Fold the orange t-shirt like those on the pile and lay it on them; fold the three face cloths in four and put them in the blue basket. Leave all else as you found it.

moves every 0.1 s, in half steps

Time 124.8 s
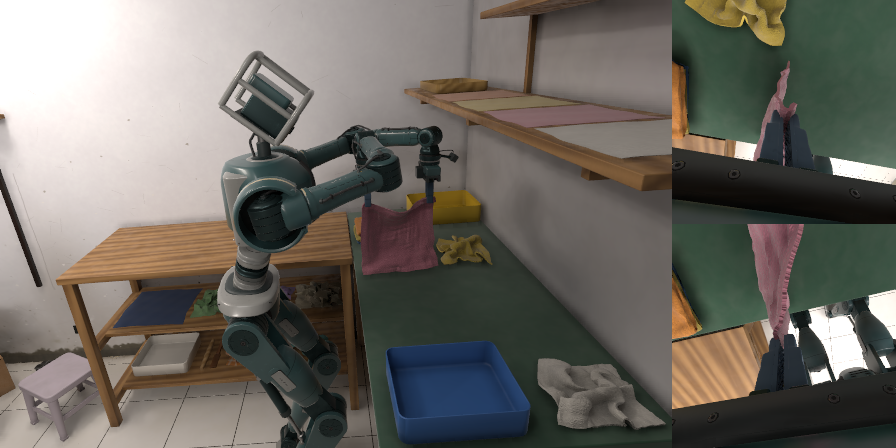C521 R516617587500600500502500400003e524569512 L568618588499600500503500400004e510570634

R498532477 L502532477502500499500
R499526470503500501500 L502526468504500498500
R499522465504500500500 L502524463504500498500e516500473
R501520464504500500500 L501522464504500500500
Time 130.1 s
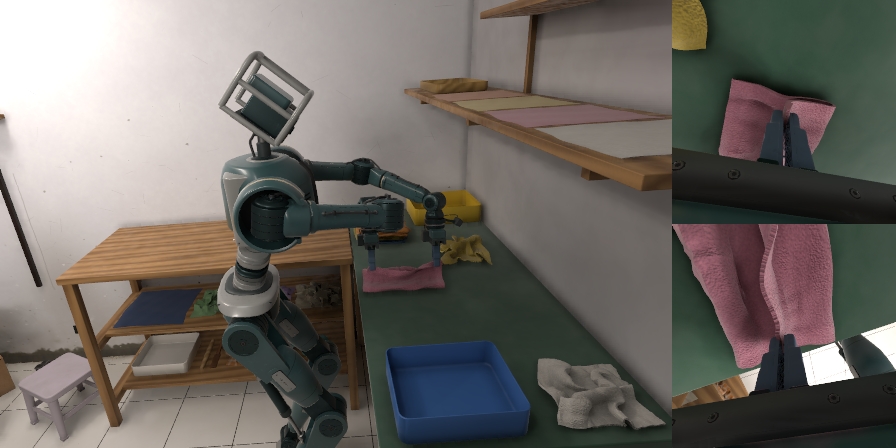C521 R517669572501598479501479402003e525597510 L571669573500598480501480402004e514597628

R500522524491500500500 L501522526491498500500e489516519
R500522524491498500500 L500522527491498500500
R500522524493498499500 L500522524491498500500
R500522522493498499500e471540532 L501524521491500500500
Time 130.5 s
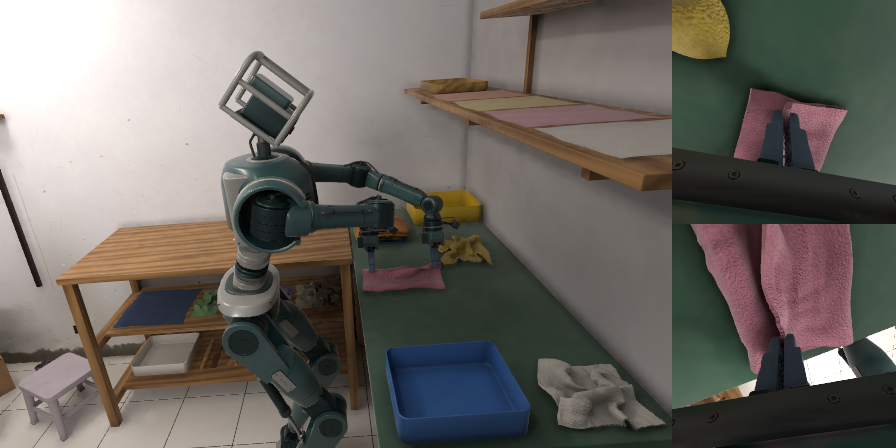C521 R517673578501596473501473404003e519600519 L571674578500596473502473404004e511600632

R500518518496498500500e469568515 L501520517493500499500
R500512509496500502500e470574501 L500514513
R502506499e483544497
R501504497499500498500e495514498 L500502500498500501500
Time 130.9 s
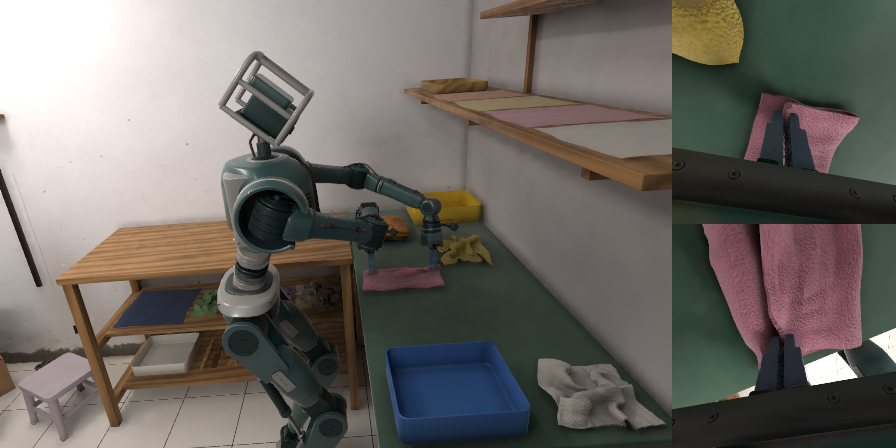C521 R517676579500596471502471404003e514613521 L571677581501596471502471404004e510602633

hold
R498500501 L500500500
hold
hold
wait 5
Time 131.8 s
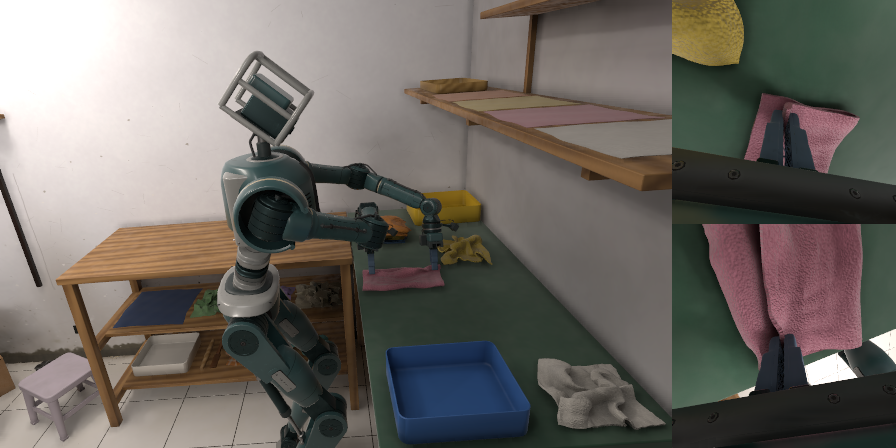C521 R517676579501596471502471404003e514613521 L571677581500596471502471404004e510602633

hold
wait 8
R496502506505500502500 L501500502504500500500
R492502511510502502510 L500502504509500500510
R493502508512502501500 L500502504511502499509
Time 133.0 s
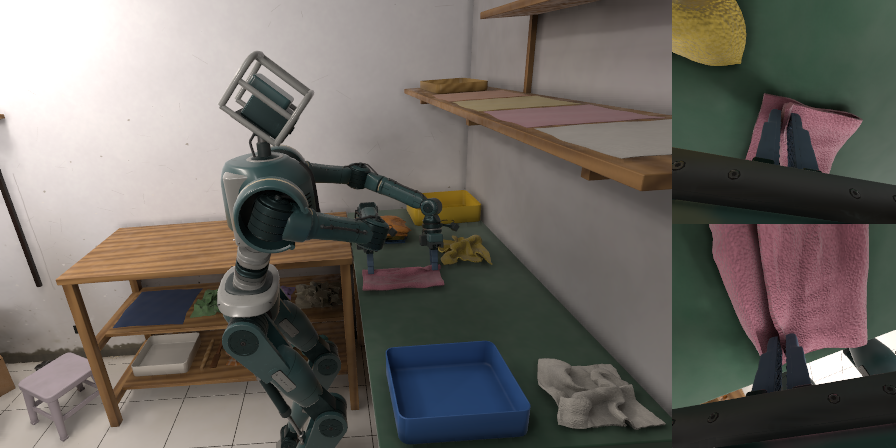C521 R516676581500597475501475403011e514613520 L571677581500597475502475403014e510602633

R498502505509500500515 L500502504509500500513
R500502509509500500500 L500502509509500500500
R500502513509500500507 L500502513509500500514
R501500515512500501500 L501500515511500499500
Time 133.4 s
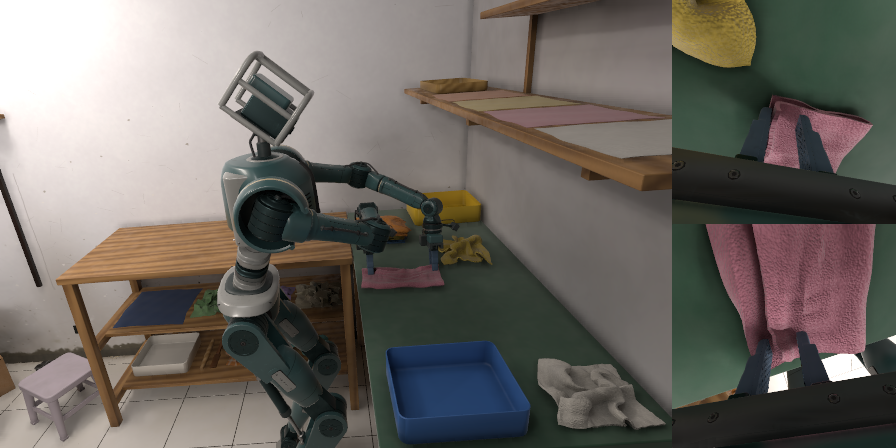C521 R516676583500598482501482402029e515614518 L571677583500598482502482402028e511601632

R501500517513500500500 L501500517513500500500
R501500520513500500500 L501500520513500500500
R500500522513500500500 L500500522513500500500
R500500524513500500500 L500500524513500500500
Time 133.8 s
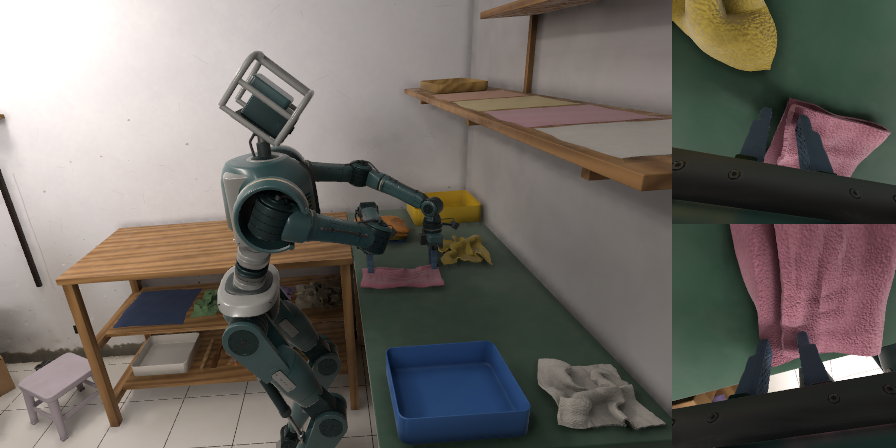C521 R516676587500600492501492400029e515614516 L571677588500600492502492400028e512599631

R501500526513500500500 L500500524513500500500
R501498526513500500500 L500498524513500500500
R501496526513500498500 L500496524513500500500
R500490524513500498500 L500490524512500501500
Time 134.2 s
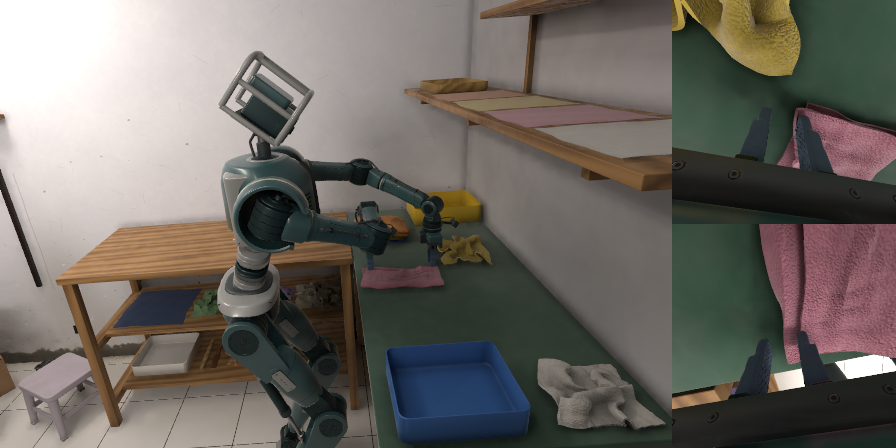C521 R516676592500600501501501400029e515615516 L572677593500600501502501400028e512598631

R500482522511500499500 L500482524509500500500
R501470517 L501470520506500499500e502474508
R502458513 L499460512503500501503
R500450500498500501500 L500450500498500501500
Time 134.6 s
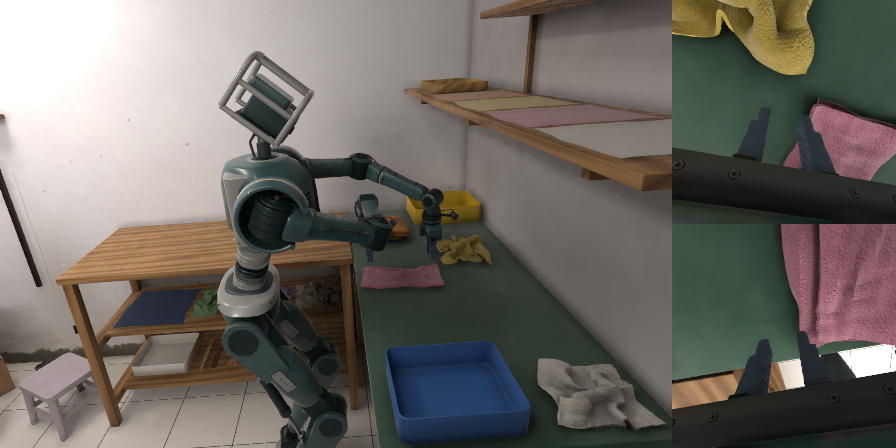C521 R516668596500600506502506400029e516612517 L571669597500600505502505400031e512593632

R500446487496500500505e511482495 L501444488496500500503
R500442471494500501500 L500442471493500499500
R500442458491500500505 L497444457491500500504
R500448449 L498448450
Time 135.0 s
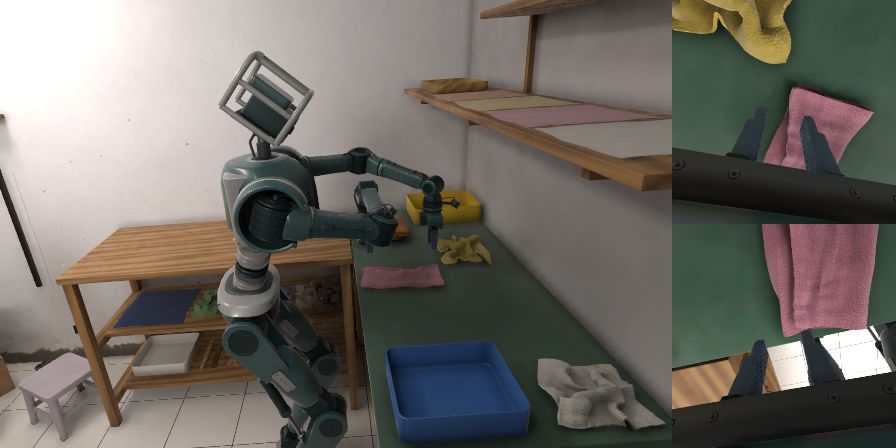C521 R516656589500600501502501400038e519608514 L571657590500600500502500400038e512588634

R499454447 L500454445
R499466447e525482455 L499464447
R501476455e523474460 L498474454
R499488474e515478475 L499488474
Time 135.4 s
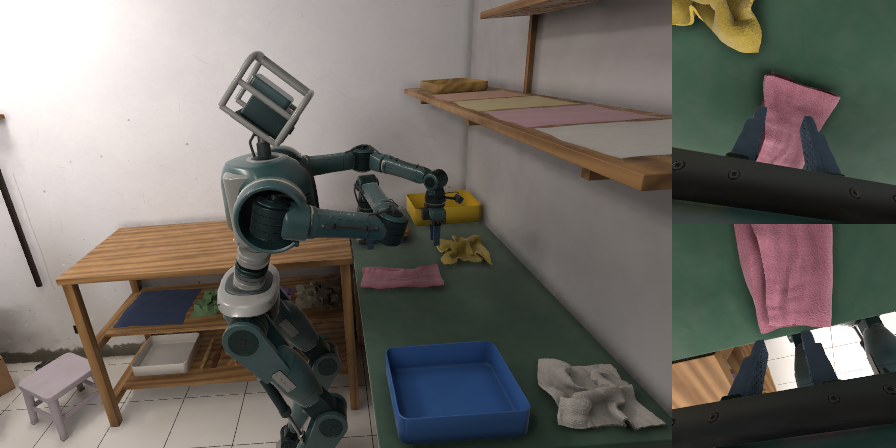C521 R516649579500600501502501400038e525603505 L571650579500600500502500400038e515585628

R498496492498500501503e504492494 L500496491498500501503
hold
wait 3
R500500500
hold
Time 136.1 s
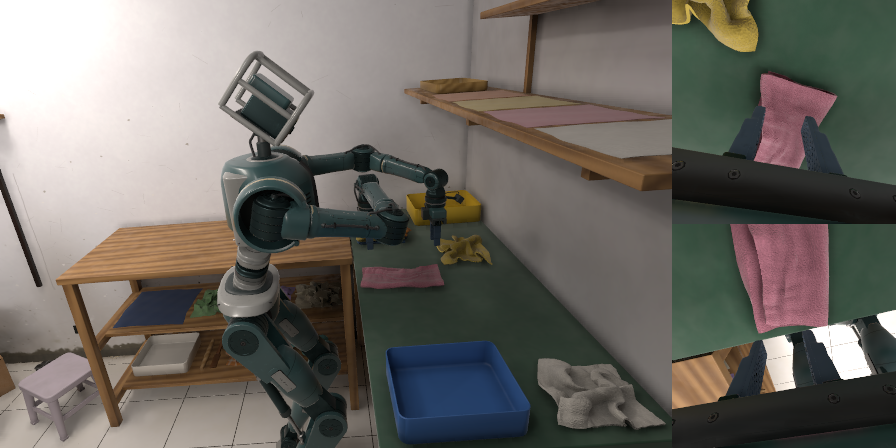C521 R516649578500600500502500400041e525602504 L571650579500600500502500400041e515585627

hold
R505500491500508500500 L500502500500494500500
R510498480500516500500 L499504498500486500500
R513498467500524500500 L500508496503478501500
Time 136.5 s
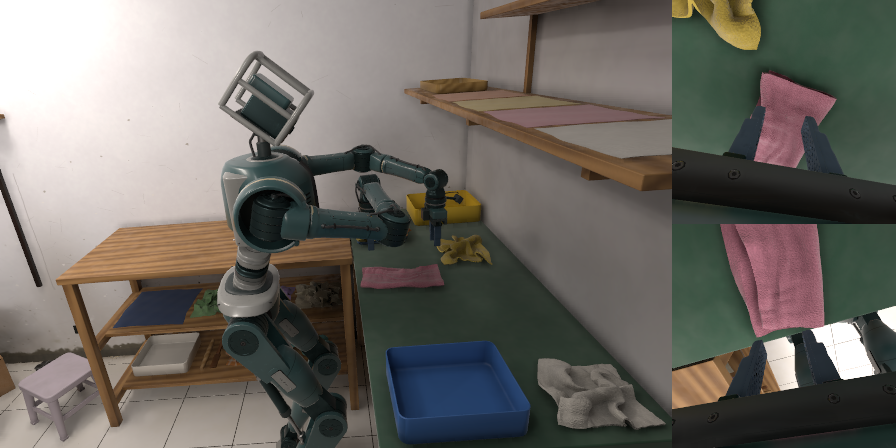C521 R517649575500600500494500400041e526603502 L571650579500600500509500400041e515585627

R517498461500530500503 L499508494503472501500
R518498458500532500500 L499508494501470502500e505498491
R518498458500534500500 L499508494501470502500e503496492
R518500458500534500500 L500508496501470502500
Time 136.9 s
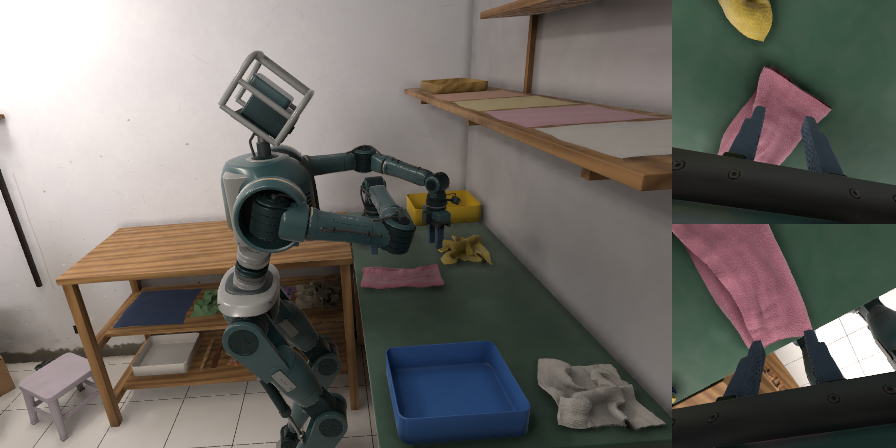C521 R521648566500600500469500405044e528604493 L571652577498600501531501405041e516585625

R519500456500532500500 L499510494501470502500
R519498456498532501500e506496457 L499510494501470502500
R518496458498532501503e508484456 L499510494501470502500
R516498459500532500500e505486460 L497510495501470502500
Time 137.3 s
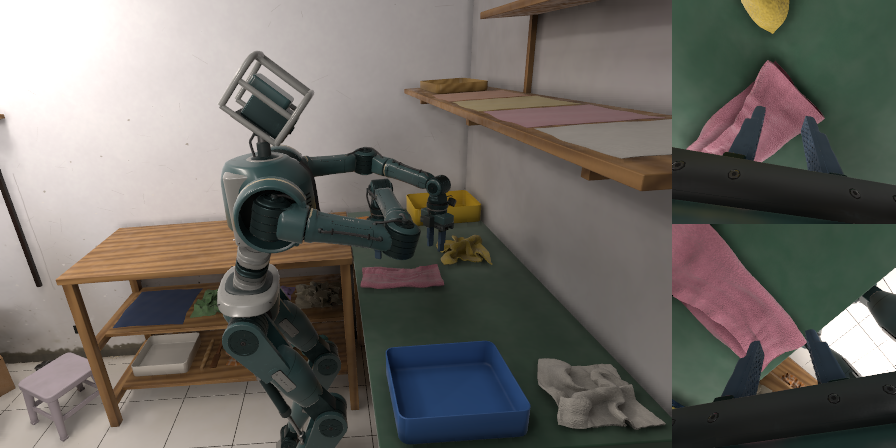C521 R525648557500600500447500415047e529603483 L571654576497600501552502415041e517586624

R518498458500532500500 L497508495503470501500
R518498458500532500500 L499508494503470501500
R518498458500532500500 L500508496501470502500
R518498458500532500500 L500508496501470502500
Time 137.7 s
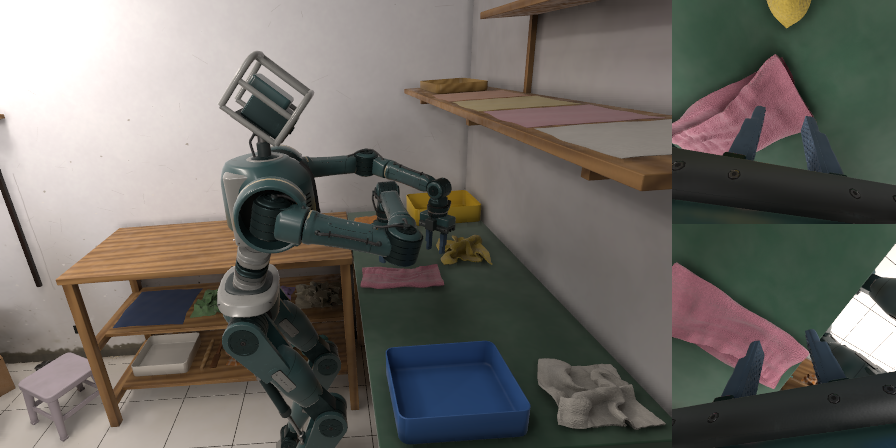C521 R529647548500600500428500431047e529602474 L571656575496600501570504429041e517588622

R518498458500532500503 L499508494501470502500
R518498458498534501500 L498510492501470502500e506498488
R518498458498534501500 L499510494501470502500
R518498458500532500500 L500508496501470502500
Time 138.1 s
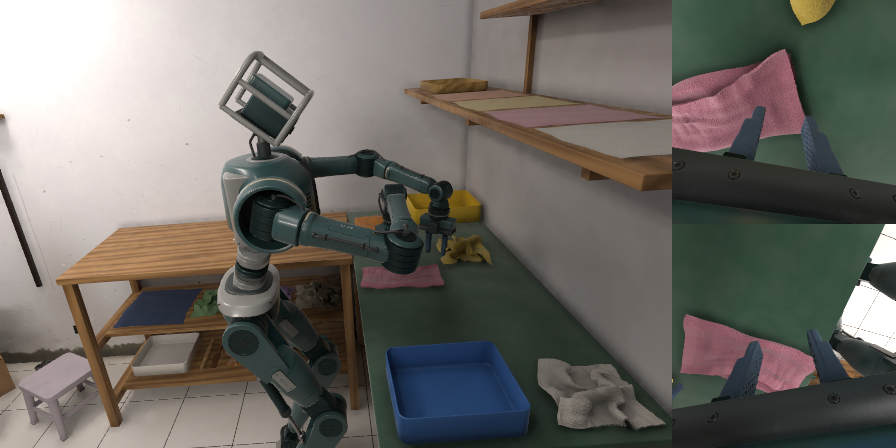C521 R533647538500600500413500451050e527602465 L571658574494600501585506447041e518588620

R518498458500532500500 L497508495501470502500
R518500458500532500500 L499508494501470502500
R517500456500532500503 L499510494501470502500
R519498456500532500500 L499516494501470502500
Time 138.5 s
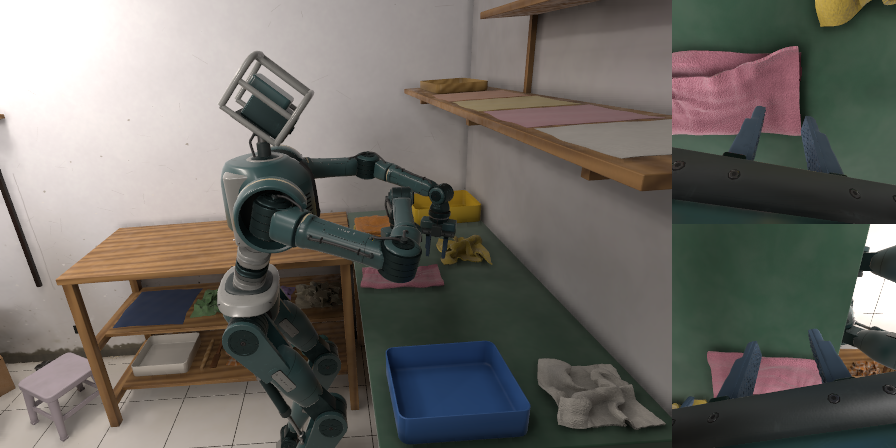C521 R537647529500600501403500474053e525603456 L570660572493600500594507468041e518589619

R520498457498532501500 L500522496503470501500
R518498458498532501500 L499538498504470503500
R517498461499532498500 L499552498502472504500
R515498466499526498500 L500548500502476504500
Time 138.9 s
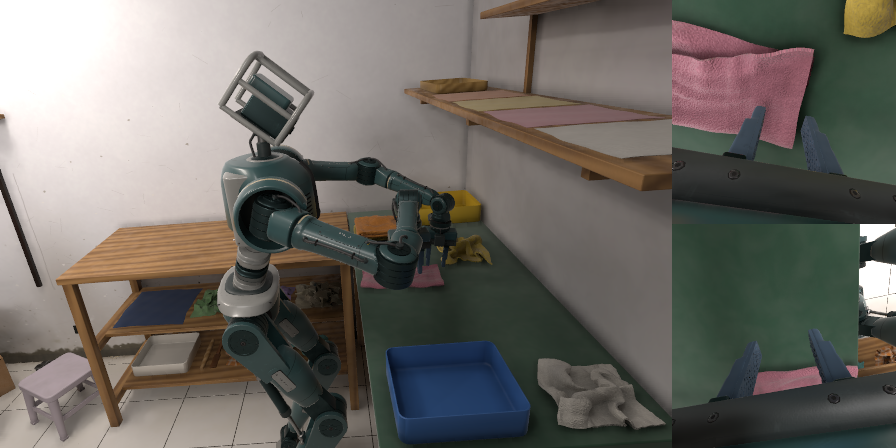C521 R541646520500600500400500498053e522602448 L570669572490600500599510489041e519594616

R510498475500520500503 L500536500503482501500
R507500486 L500520500502490499500
hold
R500500500
hold
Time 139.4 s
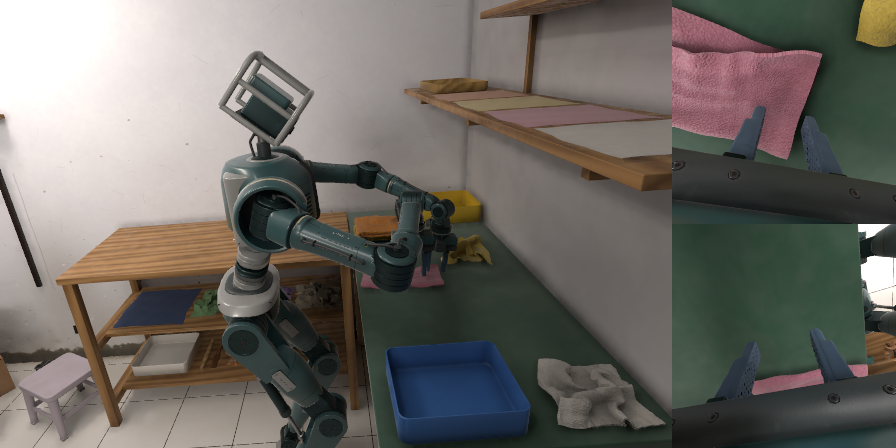C521 R542646518500600501400500504056e520602446 L570673572490600501599510496041e519597615

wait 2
L500502500
L500506500
L502510499e500500496
R500500500500502500500 L503512501e500500496
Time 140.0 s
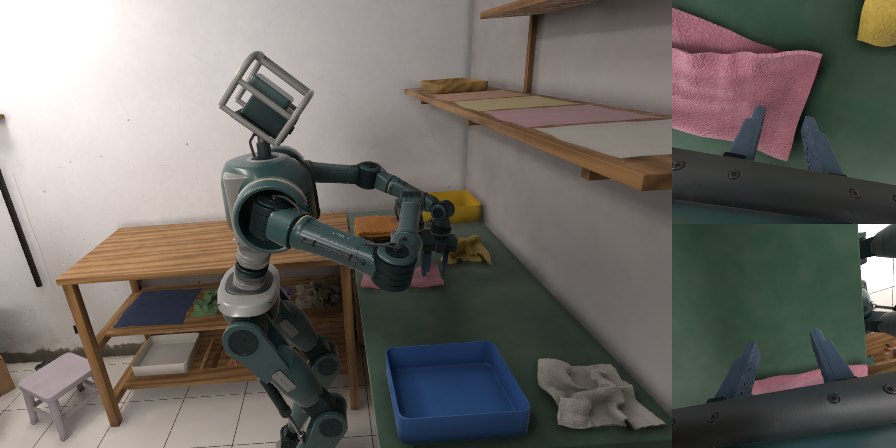C521 R542646518500600501400500504056e520602446 L570674572490600501599510495041e519597614

L503512501e500504496
L501512502e500506496
L500512500
L502512499
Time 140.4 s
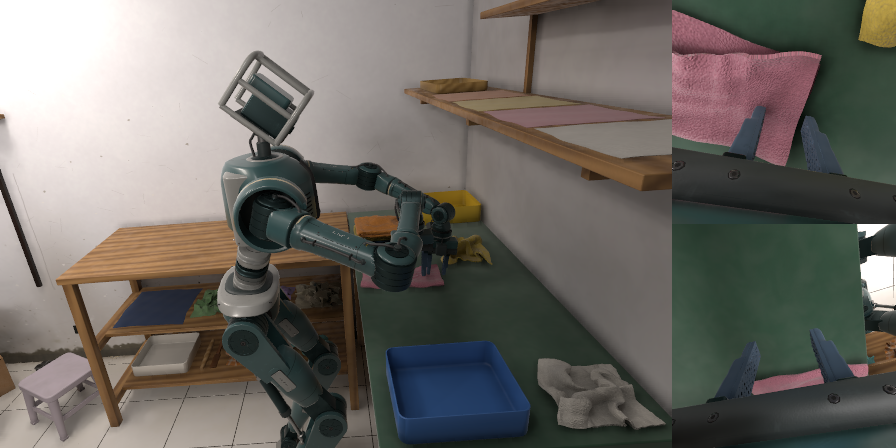C521 R542646518500600501400500505056e520602446 L571676572490600501599510495041e519598614

L502512499
L503510501498502501500
L500506500
L500502500500500500500
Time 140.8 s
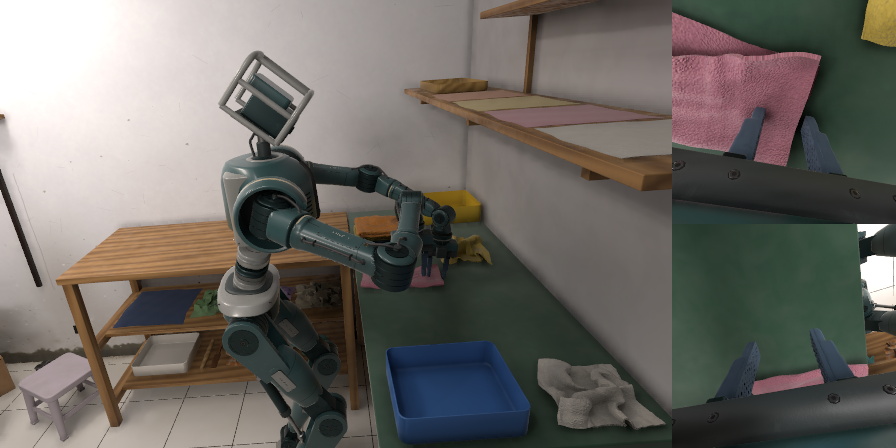C521 R542646518500600501400500505056e520602446 L571679572490599500599510495041e519600613

hold
hold
L500502500
L500504500
L500506500
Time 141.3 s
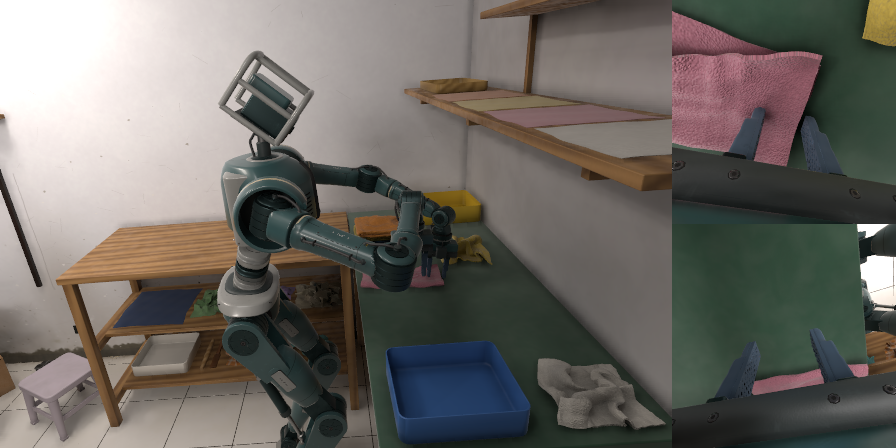C521 R542646518500600501400500505056e520602446 L571679572490599500599510495041e519600612

L500506500
L498508501
hold
L500506500
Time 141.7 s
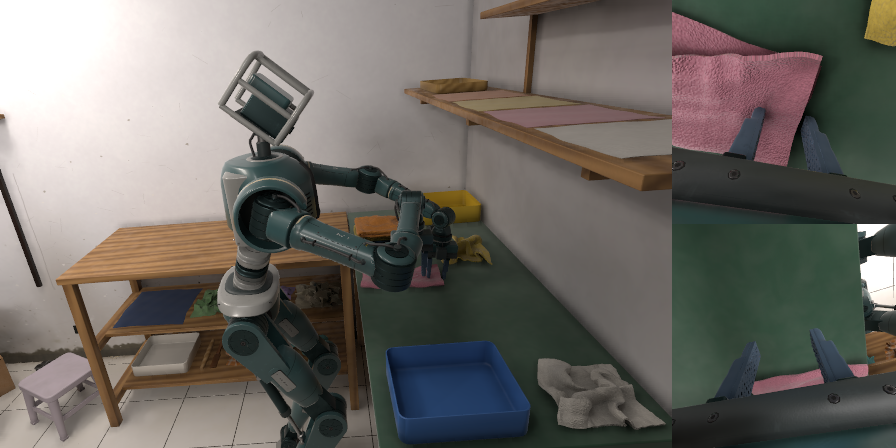C521 R542646518500600501400500505056e520602446 L571680572490599500599510495041e519600612

hold
L498506501
hold
hold
L498506501500500500497
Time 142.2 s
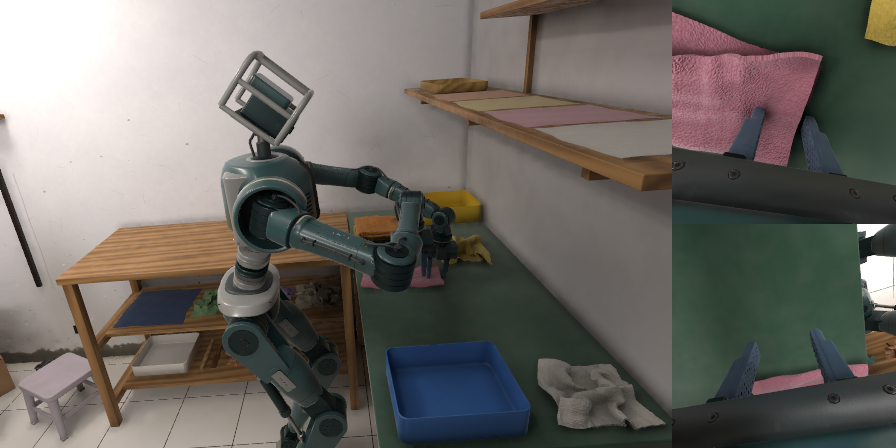C521 R542646518500600501400500505056e520602446 L571680572490599500599510495041e519600612

L496506500
L496506500500500500495
L496506500
L496506502499500498493
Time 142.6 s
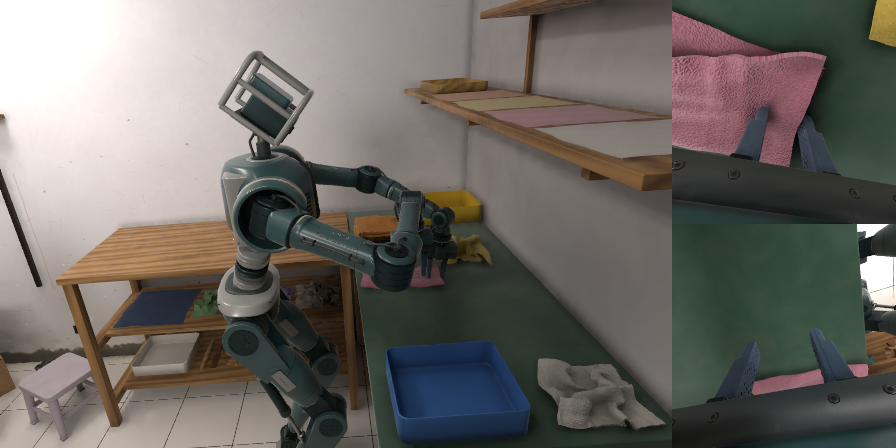C521 R542646518500600501400500505056e520602446 L570680572489599501599511495034e518600612

L496506500
L498506501499500498496
L496508502
L496508502500500500495
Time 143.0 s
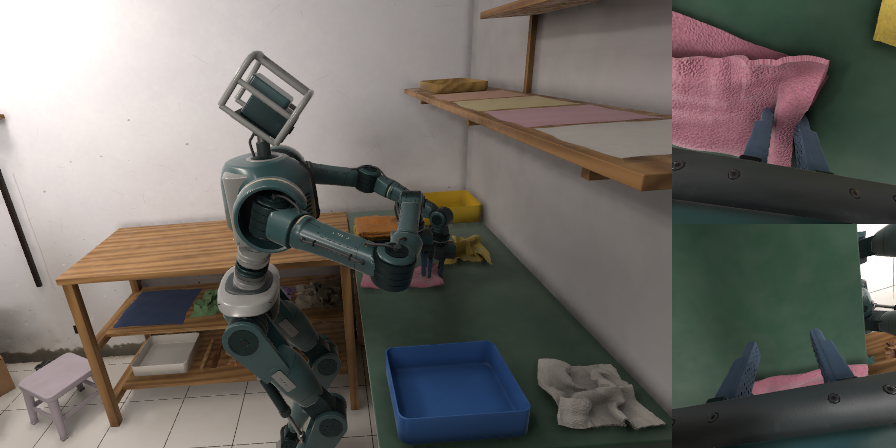C521 R542646518500600501400500505056e520602446 L569680572489599500599511495021e518600614

L496506500
L496506502502500499495
L496508500
L496508502499500498494
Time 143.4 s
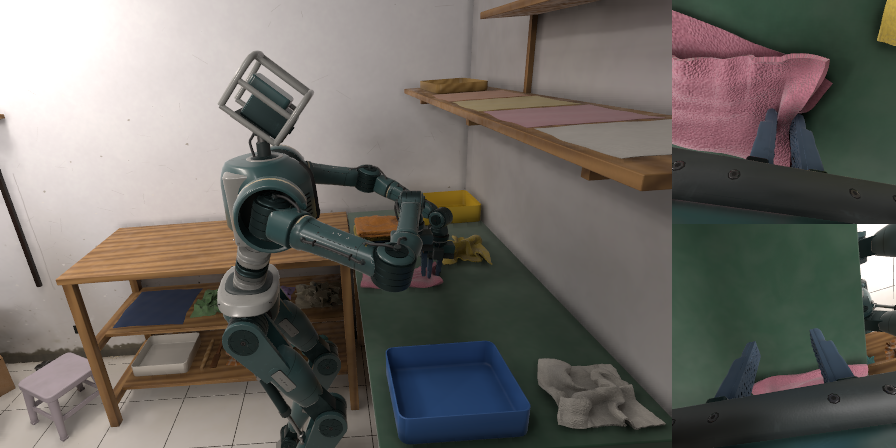C521 R542646518500600501400500505056e520602446 L568680572489599501599511495013e518600614

L494506501
L496508502500498500494
L492508502500500500494
L492506502500500500495
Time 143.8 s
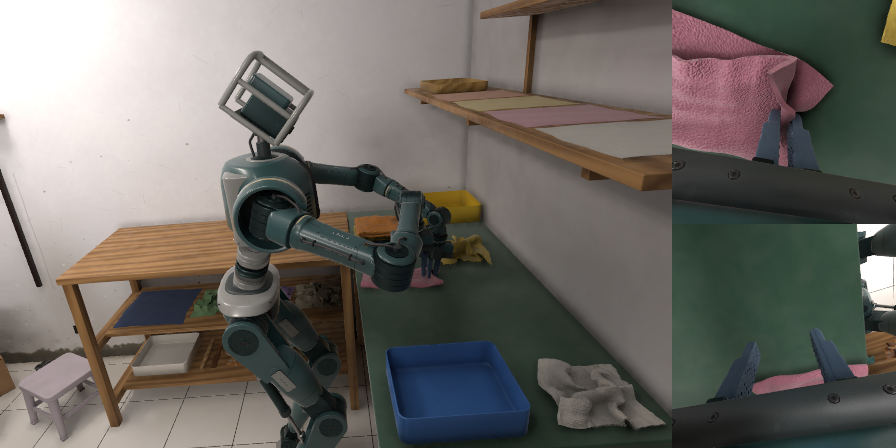C521 R542646518500600501400500505056e520602446 L567680572490600500599510495009e518600616

L494508501500500500495
hold
hold
L494496501
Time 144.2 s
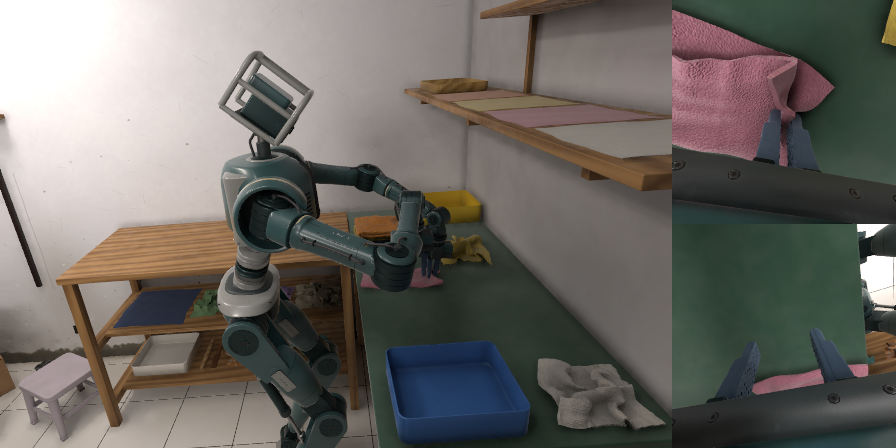C521 R542646518500600501400500505056e520602446 L567679572491600500599509495009e518600616

L487488502501500502500
L484480503
L482470504
L479468503502500499500
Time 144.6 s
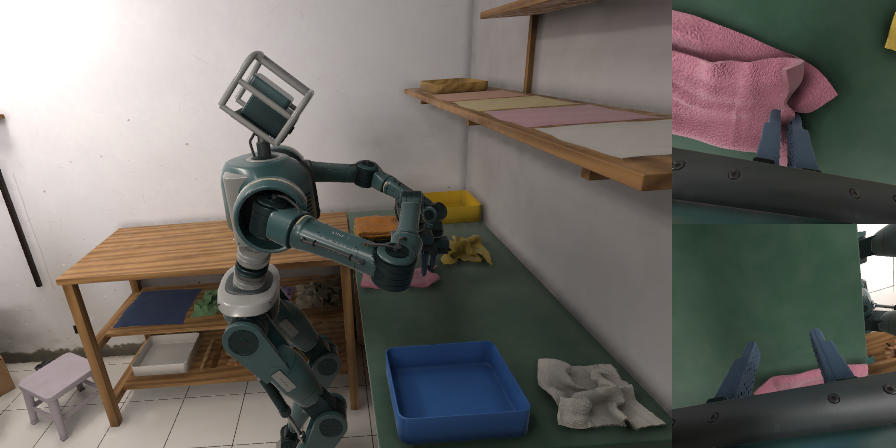C521 R542646518500600501400500505056e520602446 L563674573490600501599510495009e517597620

L474472501501500497500
L472474502
L470474503499500498500
L473474504499500498500
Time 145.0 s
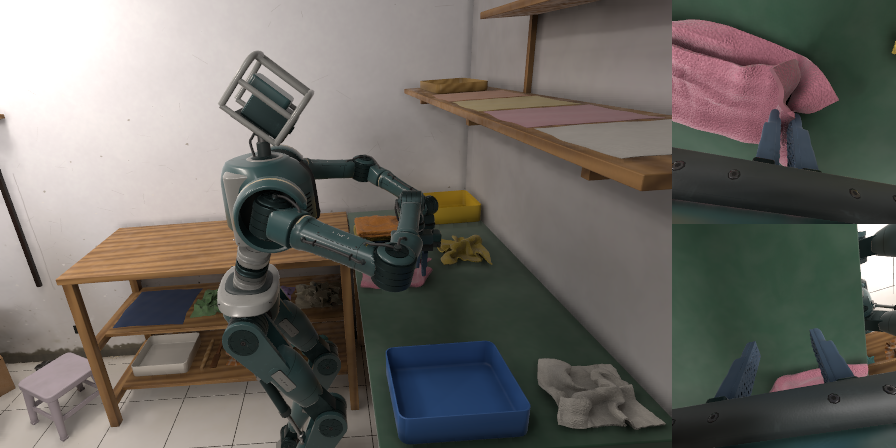C521 R542646518500600501400500505056e520602446 L557669573492600501600508494009e515593626

L473474504499500498500
L472474502501500497500
L472474502500500496500e491480522
L472474502e492478520
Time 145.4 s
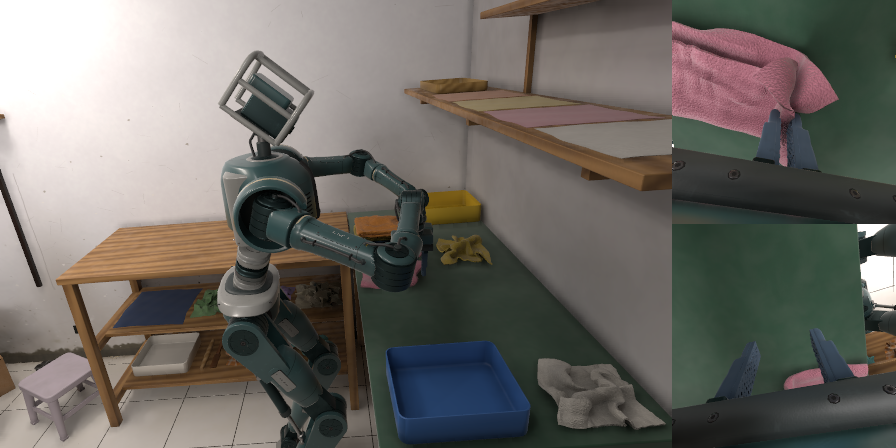C521 R542646518500600501400500505056e520602446 L551663574495600501600505494009e513590632

L472476502499500498500
L473476504498500496500
L472476502500500496500
L470480503499500494500
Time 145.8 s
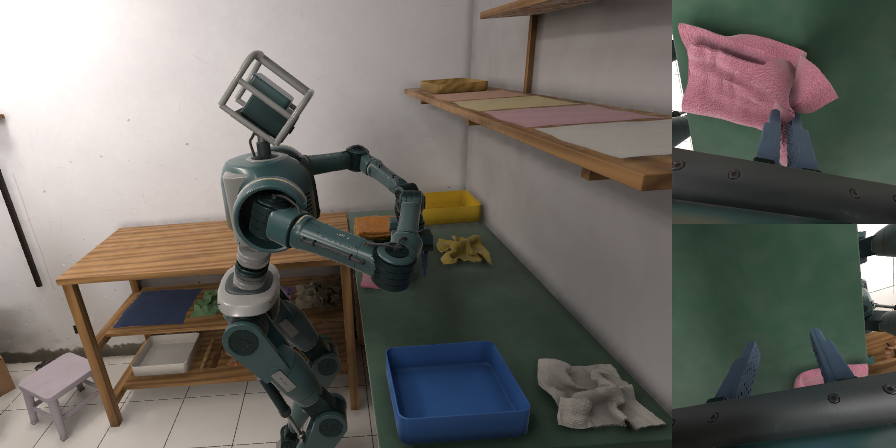C521 R542646518500600501400500505056e520602446 L545658574498600500600502494009e510586637

L469484504499500494500
L473488504499500494500
L481490502499500494500
L489496501
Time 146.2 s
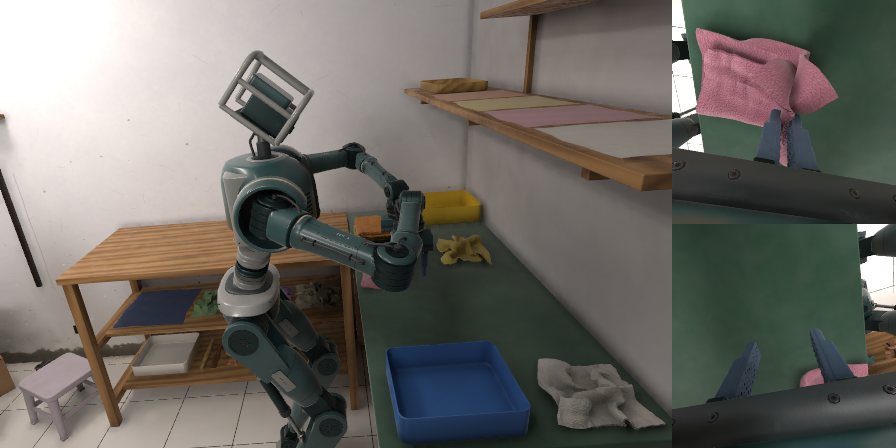C521 R542646518500600501400500505056e520602446 L540655575503600500600497494009e507585641

hold
hold
hold
hold
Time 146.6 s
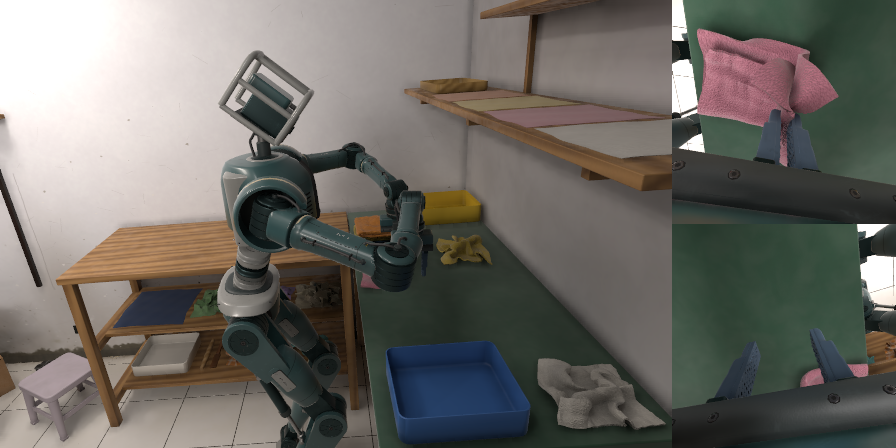C521 R542646518500600501400500505056e520602446 L540655575502600500600498494009e507585641

hold
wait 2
L491502500
L480506501
L470510503501500502500
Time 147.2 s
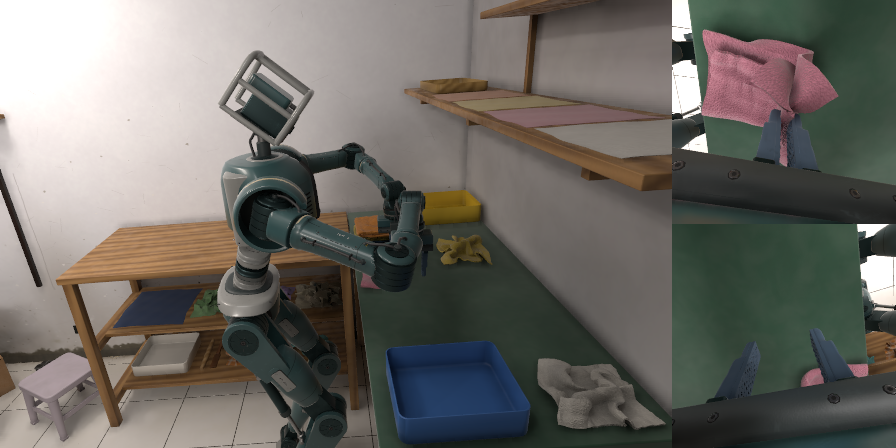C521 R542646518500600501400500505056e520602446 L537656575502600500600498494009e507585642

L464512504
L462512505501500502500
L464514504501500502500e495498507
L466518503501502502500e495502507
